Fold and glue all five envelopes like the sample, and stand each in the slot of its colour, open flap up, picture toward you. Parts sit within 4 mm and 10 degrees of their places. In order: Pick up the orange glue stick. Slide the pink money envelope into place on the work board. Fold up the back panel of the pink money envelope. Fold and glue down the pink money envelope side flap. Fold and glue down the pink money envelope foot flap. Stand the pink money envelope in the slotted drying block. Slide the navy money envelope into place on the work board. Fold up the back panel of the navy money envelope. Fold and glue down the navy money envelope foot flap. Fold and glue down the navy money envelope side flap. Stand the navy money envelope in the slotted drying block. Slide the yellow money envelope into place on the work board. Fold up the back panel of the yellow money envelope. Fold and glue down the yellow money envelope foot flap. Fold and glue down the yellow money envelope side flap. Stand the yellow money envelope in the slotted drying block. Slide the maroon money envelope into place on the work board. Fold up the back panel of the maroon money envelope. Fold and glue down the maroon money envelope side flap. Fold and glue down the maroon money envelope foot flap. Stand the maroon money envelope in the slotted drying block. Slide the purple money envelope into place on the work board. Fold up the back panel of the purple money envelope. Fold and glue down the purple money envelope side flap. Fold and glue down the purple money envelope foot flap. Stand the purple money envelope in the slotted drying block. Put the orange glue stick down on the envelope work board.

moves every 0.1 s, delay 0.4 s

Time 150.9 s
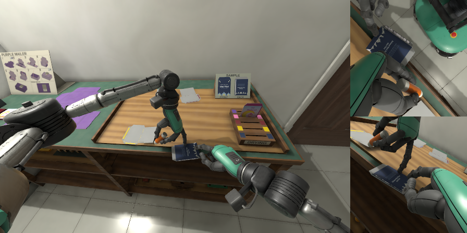C542 R519606305463590524476466591000t533578594i529609621m506540564r491537559l478538554e601587211 L478593326437577497426441533012t516468624i521441627m504442626r480360601l480463555e417548305 E518529

R488499496507514493500e466517494
R488499496506514493500
R487500496506515493500
R487501496506515493500
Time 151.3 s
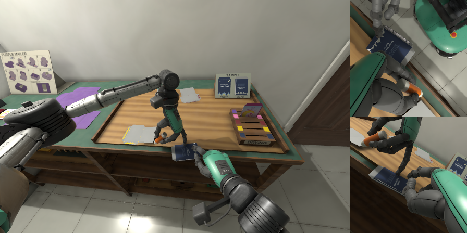C542 R514606303479590538492459591000t533578594i529610621m506540564r491537559l478538554e587598206 L478593326437577497426441533012t516468624i521441627m504442626r480360601l480463555e416548305 E518529

R488500496506513493500
R493499498504508496500
R497499500502503498500
R500500501
